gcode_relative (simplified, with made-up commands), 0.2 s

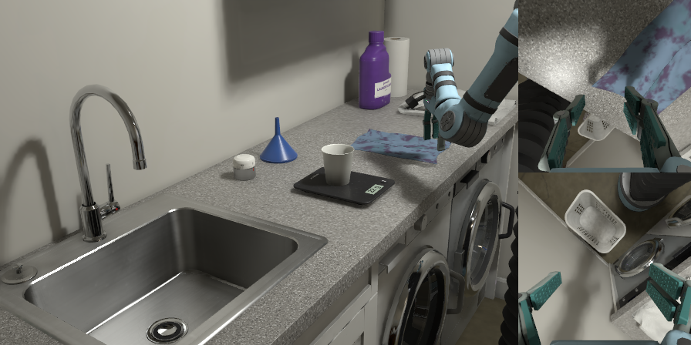R 521 -387 216, 0 0 -100, 0 100 0, 120. L 360 271 72, 15 -11 -98, 99 -5 16, 61. Camera -1048 954 580, 92 -12 -36, -14 -99 -5

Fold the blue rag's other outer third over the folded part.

T1 G91 G1 X0.0 Y0.0 Z0.0 A0.0 B0.0 C0.0 S120.0
T2 G91 G1 X0.0 Y0.0 Z0.0 A0.1 B-0.1 C-0.3 S60.6
